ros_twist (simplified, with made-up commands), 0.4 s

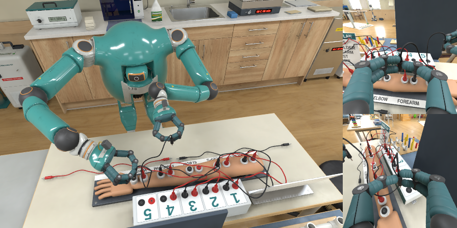R 702 -125 207, 50 76 -42, 85 -52 6, 4, tips 0 -12 130, 12 7 131, -12 10 132. L 618 25 215, 96 -3 -28, -5 -100 -6, 4, tips 0 12 130, 12 -7 131, -12 -10 131. Base. Camera 1084 -121 780, -71 22 -67, 31 95 -1

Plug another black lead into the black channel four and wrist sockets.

right_twist: {linear: {x: 0.107, y: 0.136, z: -0.106}, angular: {x: 0.37, y: -0.09, z: -0.05}}
right_gripper: {position: 0.000}
right_thumb: {thumb_x: 0.000, thumb_y: 0.000, thumb_z: 0.000}
right_index: {index_x: 0.000, index_y: 0.000, index_z: 0.000}
right_middle: {middle_x: 0.000, middle_y: 0.000, middle_z: 0.000}
left_twist: {linear: {x: 0.013, y: 0.002, z: -0.016}, angular: {x: -0.11, y: -0.07, z: 0.09}}
left_gripper: {position: 0.000}
left_thumb: {thumb_x: 0.000, thumb_y: 0.000, thumb_z: 0.000}
left_index: {index_x: 0.000, index_y: 0.000, index_z: 0.000}
left_middle: {middle_x: 0.000, middle_y: 0.000, middle_z: 0.000}
cmd_vel: {linear: {x: 0.000, y: 0.000}, angular: {z: 0.000}}
